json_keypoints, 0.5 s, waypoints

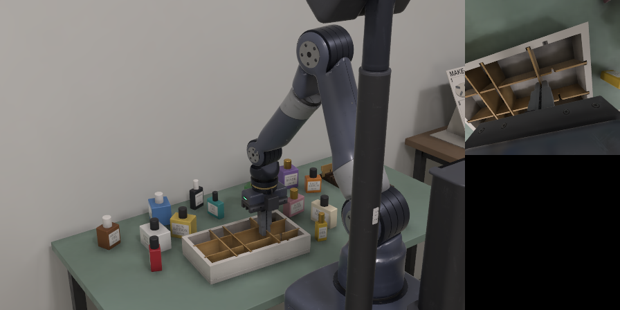R 395 51 56, -1 0 -100, -7 -100 0, 2. Base. Camera -799 908 899, 77 -49 -39, -55 -84 -2
{"arm": {"points": [395.5, 50.6, 175.9, 395.4, 61.5, 55.8, 393.8, 39.7, 55.9]}, "base": [0.0, 0.0, 0.000]}

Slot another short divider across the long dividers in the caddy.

{"arm": {"points": [396.0, 50.4, 171.0, 396.3, 60.2, 51.0, 394.8, 40.2, 51.0]}, "base": [0.2, 0.0, 0.000]}
